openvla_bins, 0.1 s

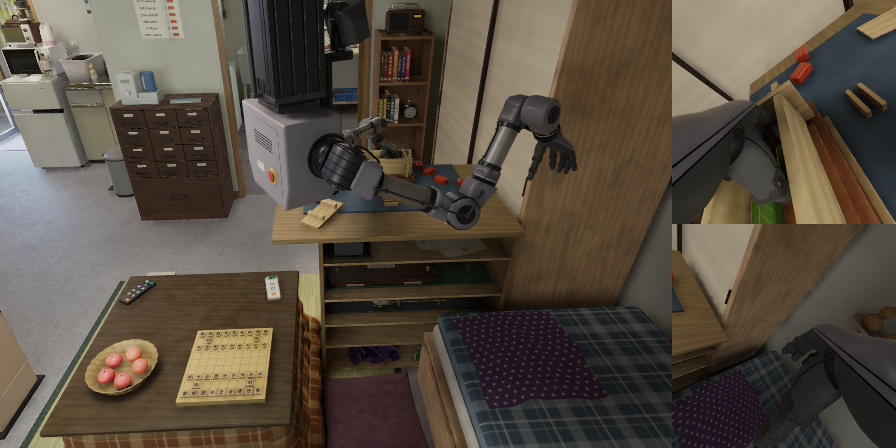R 599 -151 1233, 1 85 52, 85 -28 44, 96, tips 15 -12 123, 26 105 124, 5 106 125, -16 106 122, -40 102 103. L 257 -282 2061, 1 85 53, -98 11 -15, 32, tips 15 -14 124, 23 -78 125, 5 -44 67, -12 -42 59, -28 -39 53. Base. Camera 914, -1 -85 -52

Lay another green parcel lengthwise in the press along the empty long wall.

128 128 128 128 128 128 255 128 128 128 128 128 128 128 128 128 128 128 128 128 128 128 128 128 128 128 128 128 87 128 130 128 128 126 128 128 128 128 128 128 128 128 128 128 128 128 128
